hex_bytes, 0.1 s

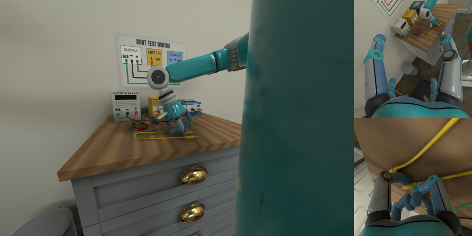R 32 156 408, 44 90 3, -6 0 100, 16, tips 0 -15 110, 6 0 74, 0 14 110, -6 0 74. L -328 -272 -38, 20 55 81, 97 -23 -8, 126, tips 0 73 123, 73 0 123, 0 -73 123, -73 0 123. Base. Head -58 13. Camera 156, 0 23 97, 100 0 0

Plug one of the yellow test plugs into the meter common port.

7F67F6807800800800FFF80084A7D87CD80083380079D7A5834800826800800800800800800000800800800800800800800800800800800800800800800800800
